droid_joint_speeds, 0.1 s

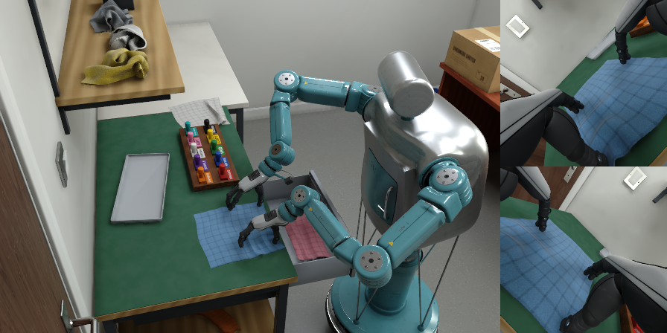R joints 108 35 -117 112 -145 61 -84, 575 -122 821, 14 2 -99, 99 8 14, 92, tips 16 -1 124, 21 106 124, 4 106 126. L joints 73 25 -74 106 22 -83 69, 574 54 821, 14 -1 -99, -99 9 -14, 93, tips 16 3 123, 22 -104 125, 4 -106 125. Torso joints 206. Base. Camera 859 1032 1901, -20 -77 -61, -97 24 1

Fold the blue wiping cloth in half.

[0.06, 0.00, 0.01, 0.00, 0.10, -0.01, -0.08, 0.00, 0.000, 0.000, 0.000, 0.000, 0.000, 0.000, 0.000, 0.000, 0.000, 0.04, -0.01, 0.04, -0.02, 0.10, -0.03, -0.06, 0.00, 0.000, 0.000, 0.000, 0.000, 0.000, 0.000, 0.000, 0.000, 0.000, 0.001, 0.000, 0.000, 0.00]
